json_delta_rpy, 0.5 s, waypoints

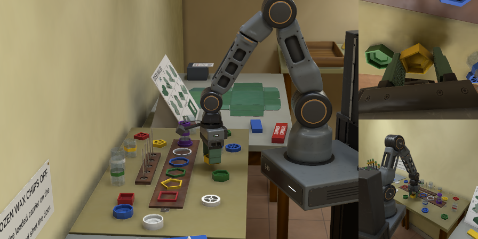R 346 -110 46, 0 -1 -100, -6 -100 1, 50. Base. Camera 955 1569 758, -27 -91 -31, -95 30 -3

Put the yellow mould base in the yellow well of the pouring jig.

{"arm": {"position": {"x": 97.7, "y": 51.5, "z": 7.7}, "rotation": {"roll": 0.3, "pitch": -0.4, "yaw": -1.2}, "grip": 0.43}}
